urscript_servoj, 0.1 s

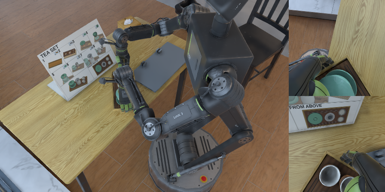R joints 20 44 -24 109 52 -104 125, 410 -259 120, 4 63 -77, -5 -77 -64, 96, tips 15 -25 116, 21 118 116, 4 119 117, -13 119 114, -28 115 94. L joints 47 4 -67 89 45 -102 166, 408 -87 113, 6 -63 -78, 7 -77 63, 96, tips 15 24 116, 21 -118 116, 4 -119 117, -12 -119 114, -28 -116 93. Torso joints 450. Base. Camera 389 741 1158, -7 -62 -78, -99 10 1
servoj([0.3504, 0.7716, -0.4188, 1.8970, 0.9041, -1.8089, 2.1885]) # right
rq_move(0) # right
set_thumb([0.015, -0.025, 0.116]) # right
set_index([0.021, 0.118, 0.116]) # right
set_middle([0.004, 0.119, 0.117]) # right
set_ring([-0.013, 0.119, 0.114]) # right
set_little([-0.028, 0.115, 0.094]) # right
servoj([0.8166, 0.0651, -1.1655, 1.5562, 0.7926, -1.7734, 2.8973]) # left
rq_move(0) # left
set_thumb([0.015, 0.024, 0.116]) # left
set_index([0.021, -0.118, 0.116]) # left
set_middle([0.004, -0.119, 0.117]) # left
set_ring([-0.012, -0.119, 0.114]) # left
set_little([-0.028, -0.116, 0.093]) # left
set_torso([0.450])
set_base([0.000, 0.000, 0.0000])

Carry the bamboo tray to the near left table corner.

servoj([0.3470, 0.7473, -0.4191, 1.9102, 0.9220, -1.8008, 2.2117]) # right
set_thumb([0.015, -0.025, 0.115]) # right
set_index([0.021, 0.111, 0.118]) # right
set_middle([0.003, 0.095, 0.122]) # right
set_ring([-0.012, 0.111, 0.118]) # right
set_little([-0.028, 0.116, 0.093]) # right
servoj([0.8038, 0.0683, -1.1516, 1.5793, 0.7974, -1.7400, 2.9045]) # left
set_index([0.021, -0.111, 0.119]) # left
set_middle([0.003, -0.096, 0.121]) # left
set_ring([-0.013, -0.110, 0.117]) # left
set_base([-0.004, 0.017, 0.0356])
